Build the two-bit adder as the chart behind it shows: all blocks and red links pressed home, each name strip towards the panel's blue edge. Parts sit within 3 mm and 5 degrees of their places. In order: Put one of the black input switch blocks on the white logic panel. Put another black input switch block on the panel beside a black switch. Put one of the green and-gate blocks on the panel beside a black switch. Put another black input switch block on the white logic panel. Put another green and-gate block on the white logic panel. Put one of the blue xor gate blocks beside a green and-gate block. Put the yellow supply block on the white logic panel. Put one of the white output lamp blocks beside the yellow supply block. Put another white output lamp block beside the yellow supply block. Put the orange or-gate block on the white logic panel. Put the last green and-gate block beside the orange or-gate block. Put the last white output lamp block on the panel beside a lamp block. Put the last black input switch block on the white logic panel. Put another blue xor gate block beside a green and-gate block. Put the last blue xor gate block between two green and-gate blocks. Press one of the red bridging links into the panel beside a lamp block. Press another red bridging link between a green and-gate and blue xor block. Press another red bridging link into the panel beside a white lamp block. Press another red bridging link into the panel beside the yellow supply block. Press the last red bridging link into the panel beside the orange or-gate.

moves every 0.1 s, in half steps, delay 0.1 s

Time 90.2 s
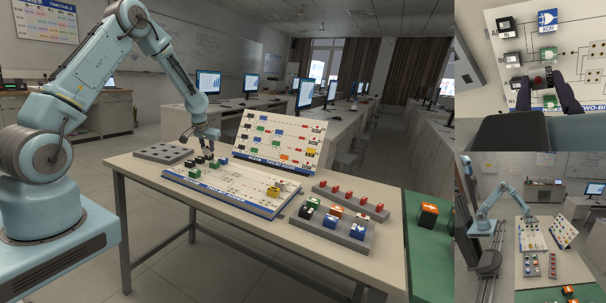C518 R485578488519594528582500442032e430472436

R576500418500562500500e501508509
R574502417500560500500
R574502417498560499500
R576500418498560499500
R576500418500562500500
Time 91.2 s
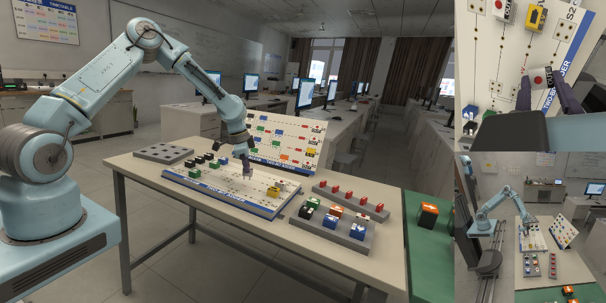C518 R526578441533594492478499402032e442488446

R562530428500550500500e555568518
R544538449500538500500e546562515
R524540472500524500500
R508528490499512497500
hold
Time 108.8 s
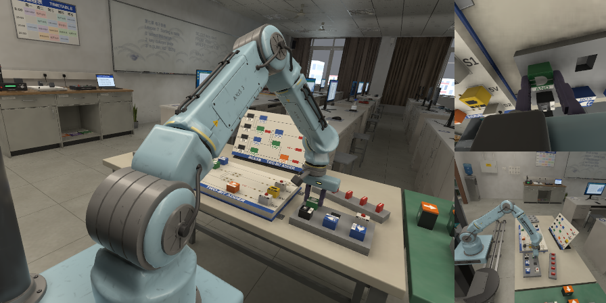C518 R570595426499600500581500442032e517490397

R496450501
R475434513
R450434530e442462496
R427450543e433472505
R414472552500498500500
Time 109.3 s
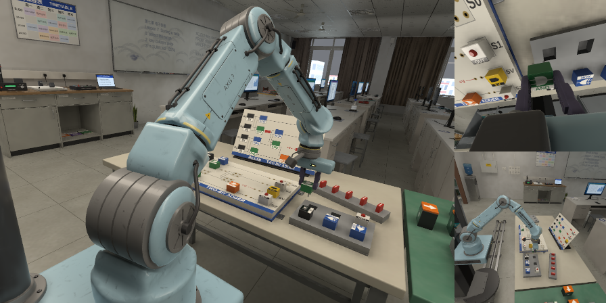C518 R560580431500600500581500441032e505481395

R408490554
R407498553
R406500555
R406500555500498500500
R404500555
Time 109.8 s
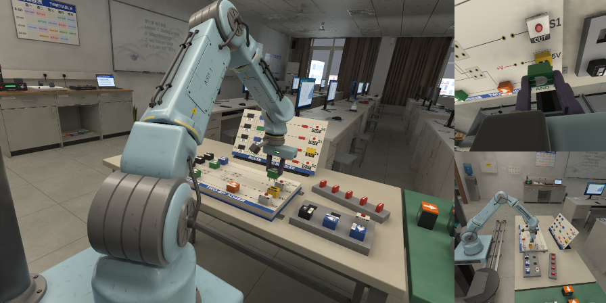C518 R535578446500600500582500443032e489480399

R406502555500498500500e439510520
R408504554e441516520
R408508554
R412520551500498500500
R422534546
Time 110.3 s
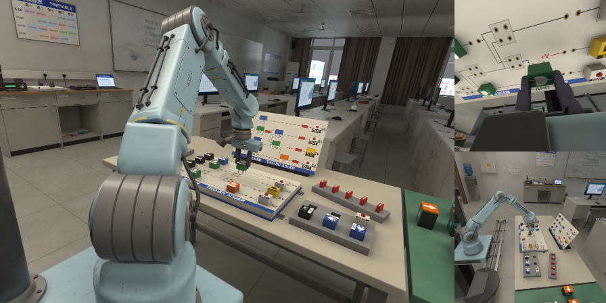C518 R510581461500600500583499444032e474484404

R450540530
R477538513
R494524504
hold
hold
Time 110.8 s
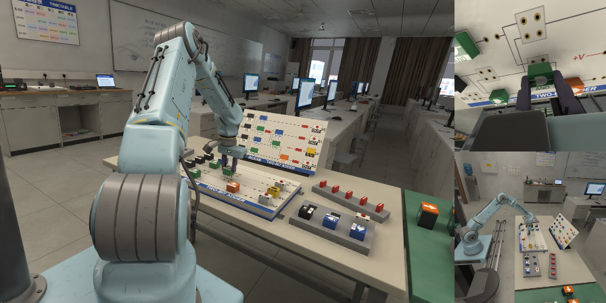C518 R503588466500600500583500444032e470489408

hold
R499504497
R499510496
R499516497
R498520499
R500524500
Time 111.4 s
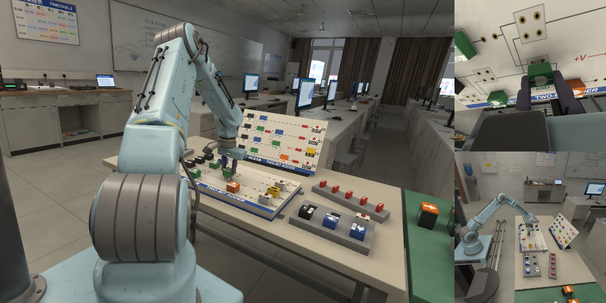C518 R503591465500600500583500444032e471490409

R500524500
R500522500
R500518500
R500508500
R500496500
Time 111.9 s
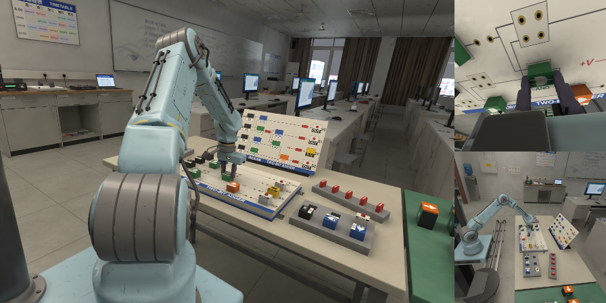C518 R503594465500600500583500444032e471492410

R500494500
hold
hold
R500494500498500499513
hold
hold
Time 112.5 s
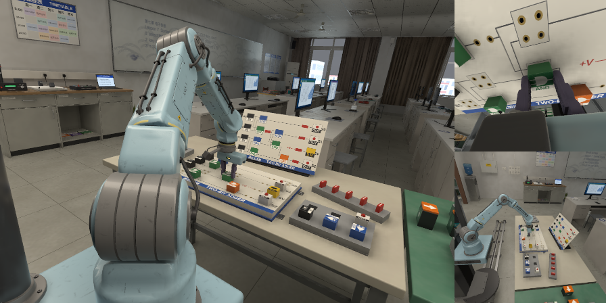C518 R503594465500600499583500444035e471492410

hold
hold
hold
R500488500
R497466501
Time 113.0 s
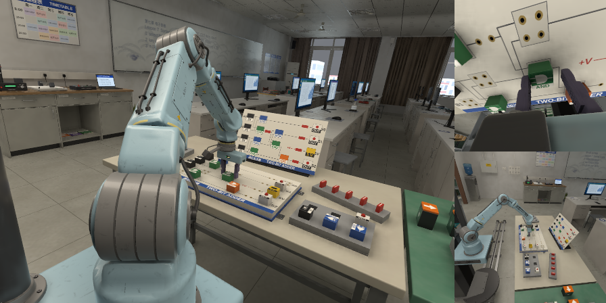C518 R503593465500600499583499444045e471491410

R513450492
R540446475e515464473
R566458459e530466474
R580476450e543472478
R589490447e552480481
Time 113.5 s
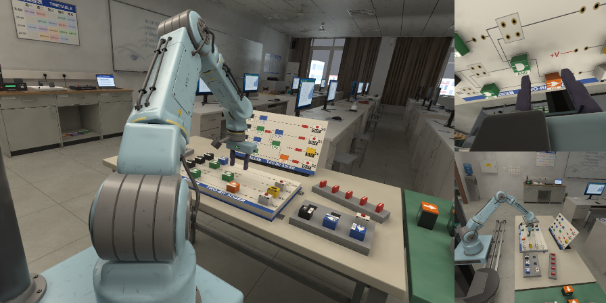C518 R515581457500600499583499444045e477483403

R590496445e554486482
R590500443e554488484
R589500447500502500500e556492485
R590500445e557494485
R588500445e556496483
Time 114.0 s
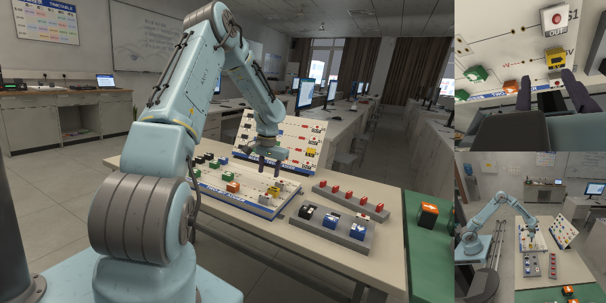C518 R539581442500600499582500443045e492480398

R590500445e556500483
R590500445e558502483
R590500443500502500500e559504481
R590500445e559508481
R589500447e559510481
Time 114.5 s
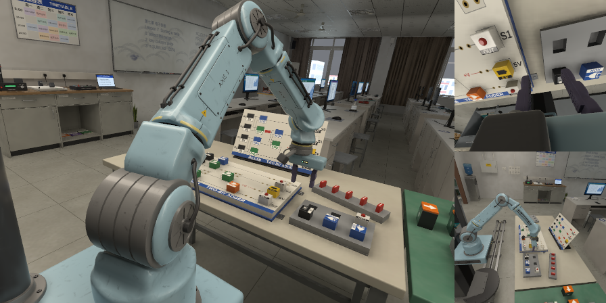C518 R564581427499600499582500443045e508481393

R590500445e559512480
R590502445e560514478
R590502445e560518478
R586506448500502500500e559522480
R580514450e559528480
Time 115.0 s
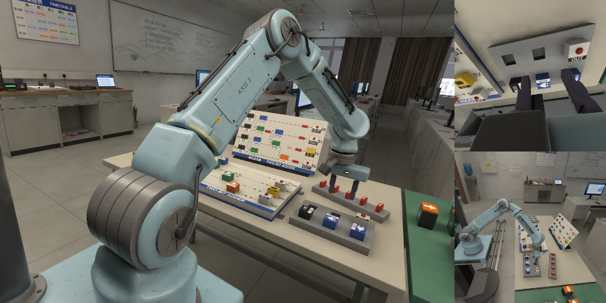C518 R588581412499600499582500442045e524485387

R566524461e549528485
R542528474e534526492
R520522490e520516498
R506512496e506506500
hold
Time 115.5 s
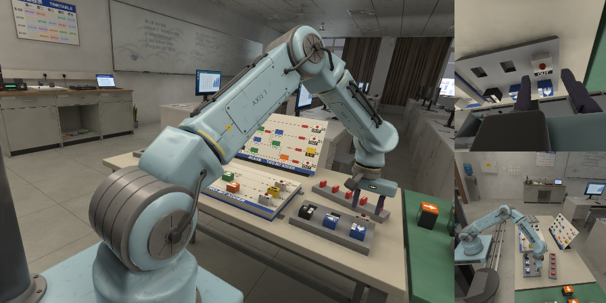C518 R598587406499600499581500442045e533491385

hold
hold
R499516502
R501534503501502498500
R502540501
R503532499500500500460
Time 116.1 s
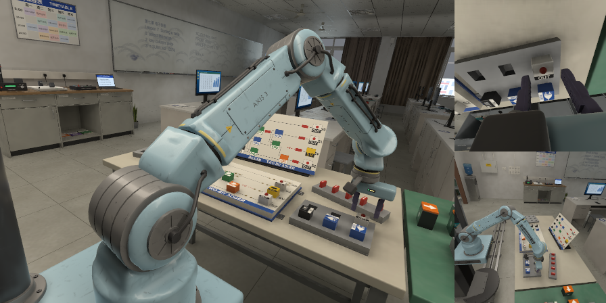C518 R598592406500600500581500441045e534494386

R503516497500500500460
R505506497500500500460
R503502497500500500466
hold
hold
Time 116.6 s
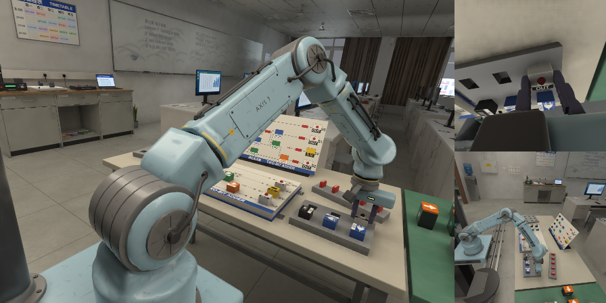C518 R599595405500600500581500441032e536495386

R501480498
R497456501
R485436520
R471430543
R458448564500498500500
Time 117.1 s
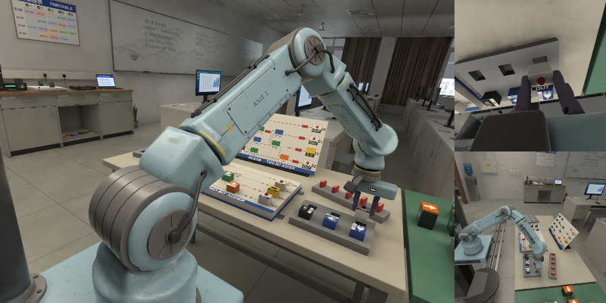C518 R597585408500600500581500441032e530489386

R450470576e454494531
R445486585e456504538
R442494588e458510539
R445500585500498500500e463514536
R442502586e465516537
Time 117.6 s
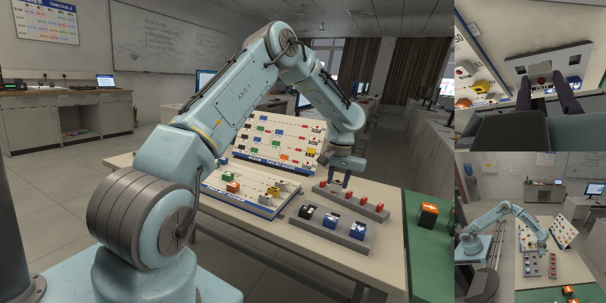C518 R583578430500600499581499442032e518490396

R442500586502498501500e465518535
R442500586
R442504586
R445510583500498500500
R450522576
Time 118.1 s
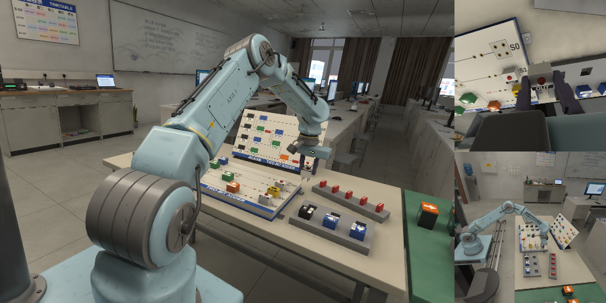C518 R567579454500600500582500443032e510496405

R455536567
R473542544
R489536520
R498520506
hold
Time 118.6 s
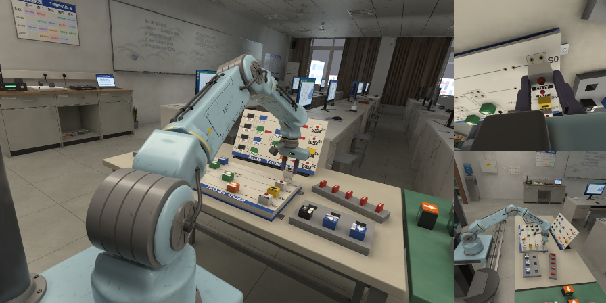C518 R559588466500600500583500444032e508505411

R500500500500498500500
hold
hold
R498504499
R498510499
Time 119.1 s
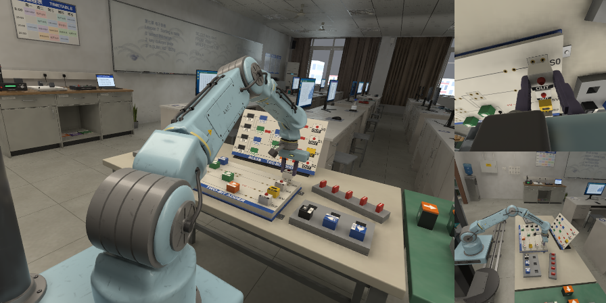C518 R559588466500600500583500444032e508505411

R498518499
R499520497
R500524500
R500526500
R500524500
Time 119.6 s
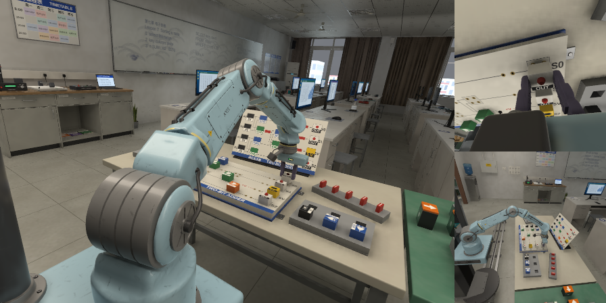C518 R559593466500600500583500444032e508508412

R500518500
R500508500
R500496500
R500494500
R500494500500500500500
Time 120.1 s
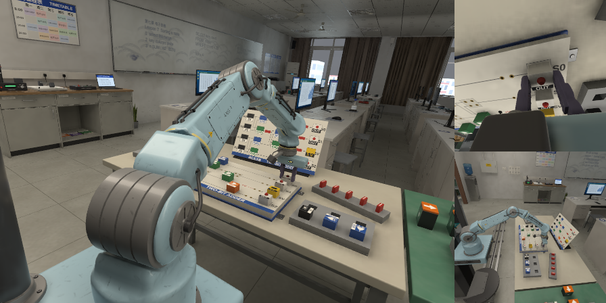C518 R559594466500600500583500444032e508507412

hold
hold
R500494500500500500513
hold
hold
hold
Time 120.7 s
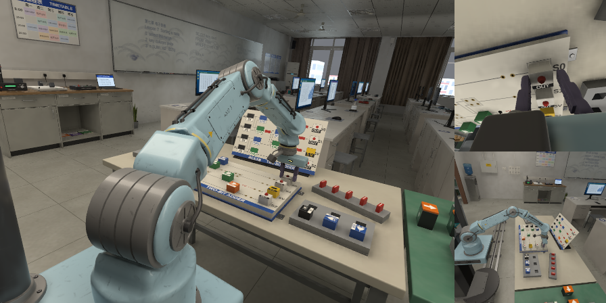C518 R559593466500600500583500444046e508507412

R500490500
R497470501
R498452487500494500500
R499448460500480500500e488444473
R502456431500462500500
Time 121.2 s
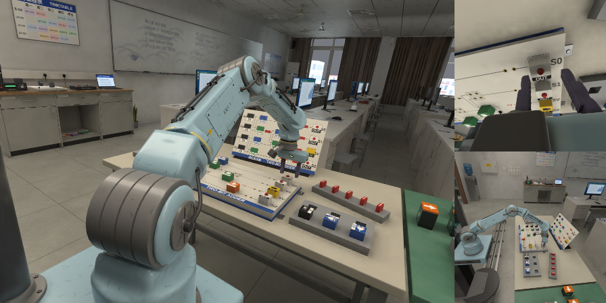C518 R559586464500600500585500447045e507500409

R502474412500446500500
R505488403500436500500
R505496403498432499500
R503500402498434499500
R503500400500434500500
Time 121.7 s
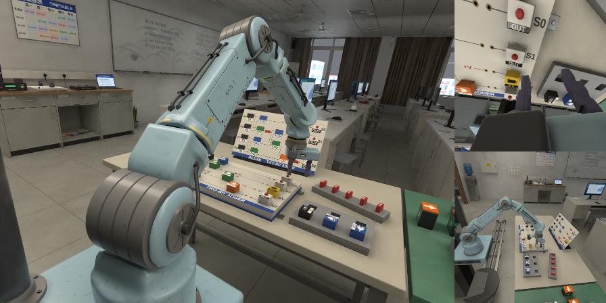C518 R559581439500600500600500500045e510481392

R505500403500434500500
R505504403500434500500
R503510406500434500500
R504514411498434499500
R502520431498440499500e525488464
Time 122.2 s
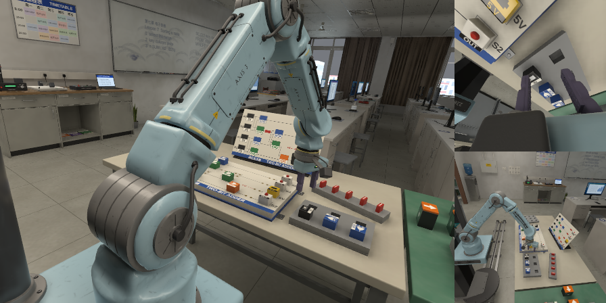C518 R560582413500600500581500559045e518471375

R501526458500452500500e523500482
R502524482500468500500
R500512494
R501502498500498500500
hold
